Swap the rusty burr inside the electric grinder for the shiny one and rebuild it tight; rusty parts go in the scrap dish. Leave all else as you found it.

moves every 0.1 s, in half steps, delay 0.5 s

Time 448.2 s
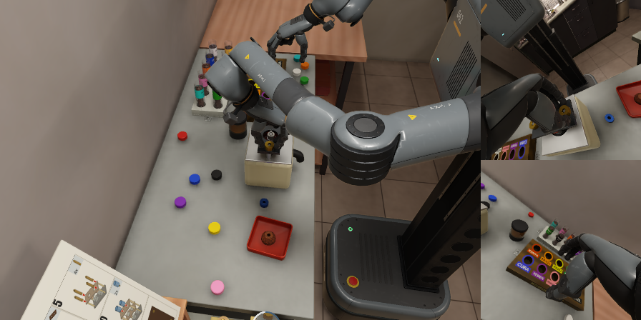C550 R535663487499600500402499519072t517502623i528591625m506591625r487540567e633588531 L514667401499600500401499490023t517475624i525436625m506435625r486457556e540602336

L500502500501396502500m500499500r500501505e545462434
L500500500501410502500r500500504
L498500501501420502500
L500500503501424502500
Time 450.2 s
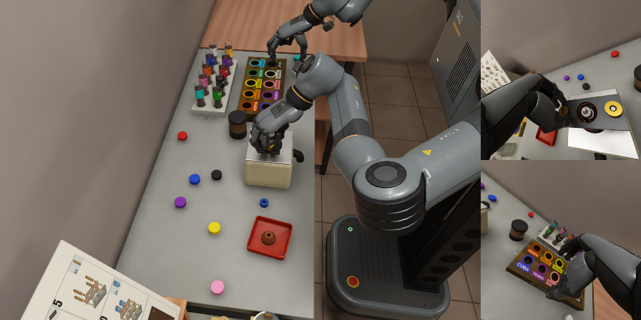C550 R535664487499600500402499519072t517502623i528591625m506591625r487540567e633588531 L513667401500600501593499537025t517474623i525433625m506432625r487460567e547609318

Lt502482495i500505498m500505497r500500497
L502502499500506500500t502481495i499507498m500507497
L500502500500526500500r500500497
L499502498500552500500t502484496r500500497
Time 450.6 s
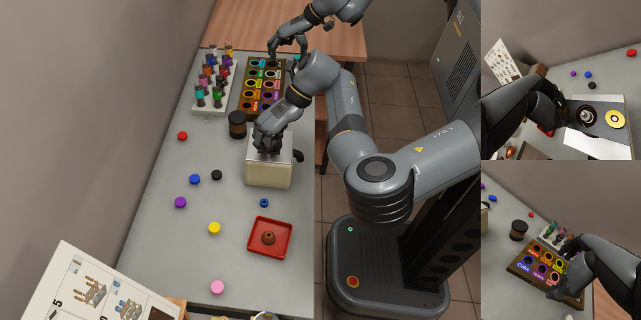C550 R535663487499600500402499519072t517502623i528591625m506591625r487540567e633588531 L513668401500600501587500549020t516474624i525438625m506438625r487460567e546612323

L500502500500580500500t501485496r500500497e529466437
R499500498 L500502500499602498500r500500497
L500502503500612497500r500500497
R500500500 L501504502502610499500t501486496m500506498e543458441
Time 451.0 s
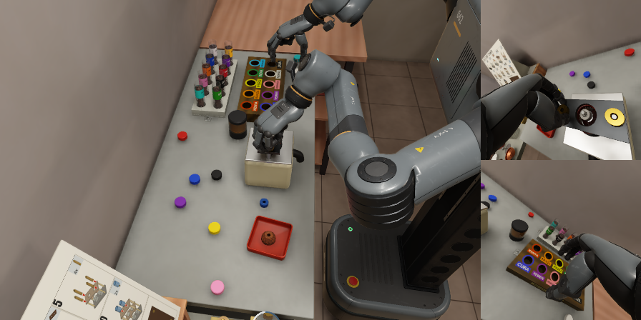C550 R535663487499600500402499519072t517502623i528591625m506591625r487540567e633588531 L513668401500600501590500544017t517471623i525438625m506438624r487460564e546612322

L501504502502608499500r500499498
L501504502500604497500r500499498e516440482
L501504502502588499500
L501504502502576499500t500486496r500499499
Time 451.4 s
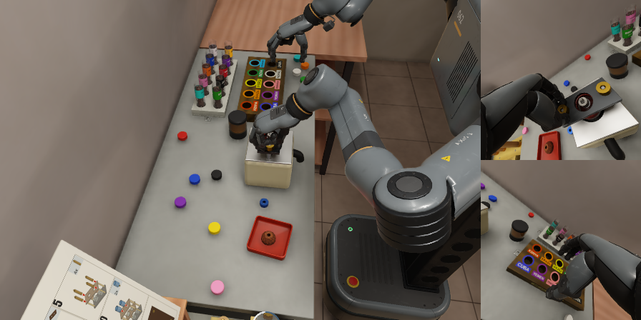C550 R535663487499600500402499519072t517502623i528591625m506591625r487540567e633588531 L513668401501600499599499483016t517471623i525438625m506438624r487460560e552606310

L500504500502568499500
L500504500500568497500
L501502502500568497500e480514520
L501502502500570497500e481544518
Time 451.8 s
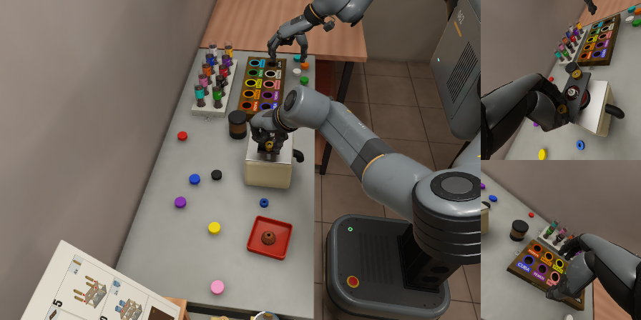C550 R535663487499600500402499519072t517502623i528591625m506591625r487540567e633588531 L514668401500600498559498419016t517471623i525438625m506438624r487459558e558595301

L503502500502582499500
L503502500502598499500
R498500501 L501502502500608497500
L501502502499610498500e454528584
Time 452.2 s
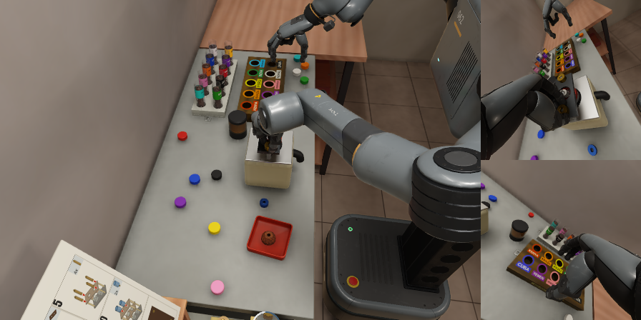C550 R536663487499600500402499519072t517502623i528591625m506591625r487540567e633588531 L513668401500600499512499401016t517471623i525438625m506438624r487458557e556588305

L501500502499612498500
L503500500499612498500t501487496m500505498r500499499e463502595
L501500502499598498500t500493498i500503499m500503499
L501500502499576498500t500499500i500499500m500499500r500501500
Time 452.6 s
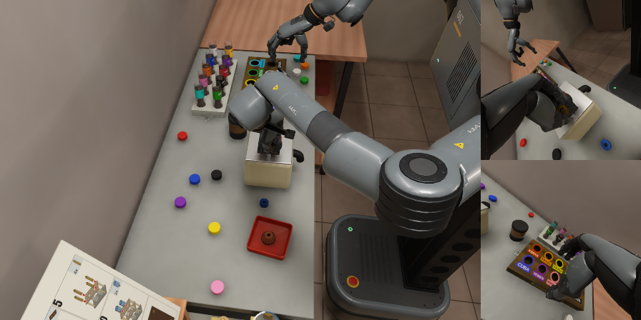C550 R535663487499600500402499519072t517502623i528591625m506591625r487540567e633588531 L514668401499600500450499413016t517471623i525438625m506438624r487458557e550597311

L502498499499548498500t500501500r500501501e491496537
L502496499t499502500i500498500m500498500
L501494502498492501500t499502500i500498500m500498500
L501496502498466501500i500497500m500497500
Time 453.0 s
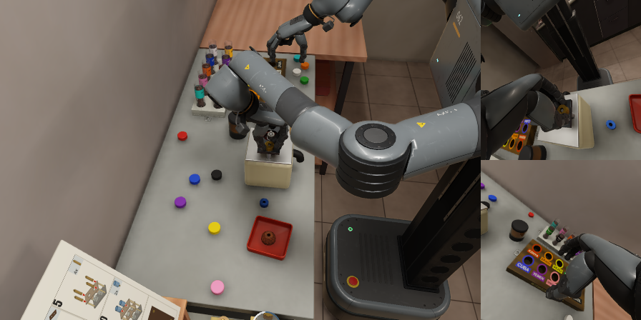C550 R535663487499600500402499519072t517502623i528591625m506591625r487540567e633588531 L514668401499600500403499476016t517471623i525438625m506438624r486458557e542601329

L501496502500436500500t500501500m500498500
L503496500501410502500i500497500m500498500r500500502e520490431
L502496499501396502500
L502496499503392500500t500499500m500499500r500501503e538478412
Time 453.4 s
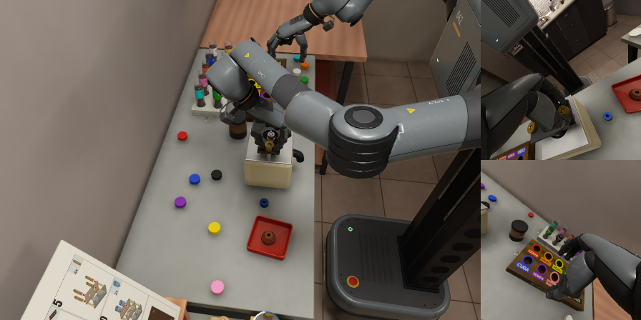C550 R535663487499600500402499519072t517502623i528591625m506591625r487540567e633588531 L514668401500600500400500504021t517474624i525436625m506436624r487458557e540600338

L501496502503390500500m500499500r500501505
L500498503500390500500r500501505
R501500502 L500500503500402500500r500501505e541462442
L501500502501418502500e533450461
